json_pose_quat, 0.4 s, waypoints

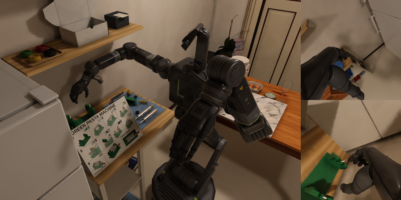R 421 -580 246, 2 -26 -97, 99 11 -1, 66, tips 15 6 124, 21 87 126, 4 87 125, -12 87 122, -27 92 108. L 515 322 622, 0 0 -100, -100 0 0, 96, tips 15 12 123, 21 -106 124, 4 -106 125, -13 -107 122, -28 -104 102. Base. Camera 870 550 1090, -55 -58 -61, -72 69 -2
{"right": {"position": [0.421, -0.580, 0.246], "rotation": [0.095, 0.660, 0.740, -0.088], "gripper": 0.066, "thumb": [0.015, 0.006, 0.124], "index": [0.021, 0.087, 0.126], "middle": [0.004, 0.087, 0.125], "ring": [-0.012, 0.087, 0.122], "little": [-0.027, 0.092, 0.108]}, "left": {"position": [0.515, 0.322, 0.622], "rotation": [0.001, -0.707, 0.707, 0.002], "gripper": 0.096, "thumb": [0.015, 0.012, 0.123], "index": [0.021, -0.106, 0.124], "middle": [0.004, -0.106, 0.125], "ring": [-0.013, -0.107, 0.122], "little": [-0.028, -0.104, 0.102]}, "base": [0.000, 0.000, 0.000]}

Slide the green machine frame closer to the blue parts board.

{"right": {"position": [0.493, -0.595, 0.187], "rotation": [0.098, 0.656, 0.743, -0.088], "gripper": 0.042, "thumb": [0.015, 0.017, 0.124], "index": [0.021, 0.076, 0.125], "middle": [0.004, 0.078, 0.125], "ring": [-0.012, 0.073, 0.122], "little": [-0.028, 0.076, 0.109]}, "left": {"position": [0.516, 0.322, 0.621], "rotation": [-0.001, -0.707, 0.707, 0.000]}, "base": [0.000, 0.000, 0.001]}
